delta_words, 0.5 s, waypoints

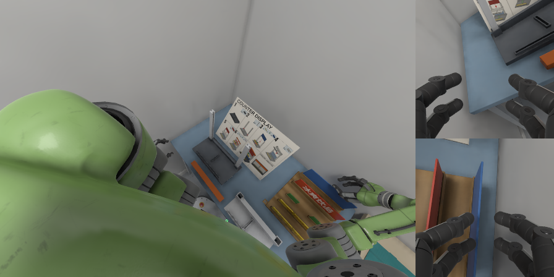R 634 686 127, -11 88 47, 71 -26 66, 23, tips 18 -20 146, 18 20 147, -18 20 147, -18 -20 147. L -232 715 339, 62 52 59, 35 49 -80, 57, tips 19 36 146, 18 -36 146, -18 -36 147, -18 36 146. Base. Camera 842, 0 87 49, 100 0 0

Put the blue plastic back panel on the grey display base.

R left 10 down 43 away 9 tipnear 13 cw 6 tipleft 9 open 1t500500500i500500500m500500500r500500500 L right 0 tipaway 0 open 1t500500500i500500500m500500500r500500500 B500500500
